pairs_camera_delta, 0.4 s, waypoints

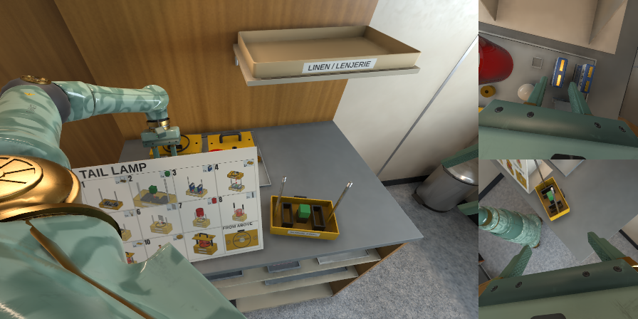R 427 46 412, -47 47 75, 36 -67 65, 110. L -244 14 721, 6 91 41, -99 11 -11, 42. Base. Head 39 46. Camera 618, 0 -69 -72

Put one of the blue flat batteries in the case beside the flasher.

R: position x=+0 y=+0 z=+0 | L: position x=+2 y=+21 z=+11 rotation rx=+0.1 ry=-0.2 rz=-0.3 | base forward=+0 left=+0 turn_left=+0.0 | head pan=-0.1 tilt=+0.0
